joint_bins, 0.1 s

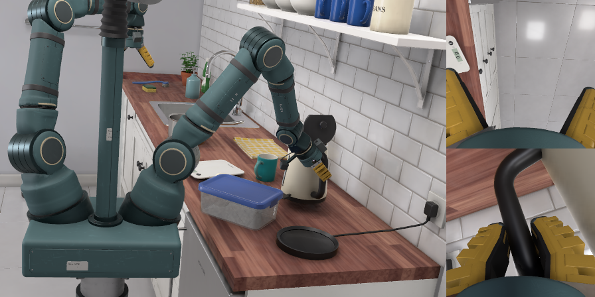R joints 107 8 47 125 57 -28 -42, 242 -673 1073, 11 -70 -70, 99 2 15, 22. L joints -41 26 -1 78 -15 90 42, 462 -53 1334, 0 0 -100, 0 100 0, 87. Torso joints 164. Camera -1371 -18 1624, 94 -19 -28, -17 -98 10

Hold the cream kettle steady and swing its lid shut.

128 128 128 128 128 128 129 13 128 128 128 128 128 128 128 254 128
